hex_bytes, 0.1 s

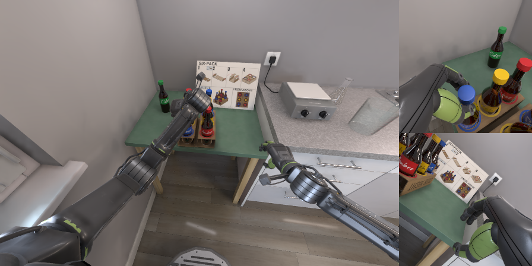R 265 494 356, -1 88 47, -1 -47 88, 44, tips 15 17 124, 24 76 125, 6 76 125, -10 40 66, -22 39 60. L -70 415 557, 16 82 55, 96 -1 -27, 18, tips 15 -29 124, 24 -60 125, 7 -64 125, -10 -42 56, -22 -42 51. Base. Head 6 45. Camera 627, 0 71 71, 100 0 0

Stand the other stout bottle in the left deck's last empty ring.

8008008008008008008B98008008008008008008008008008008008008008008007F680580C800800800F75800800800800800800800800800800800800800800800800800800800800
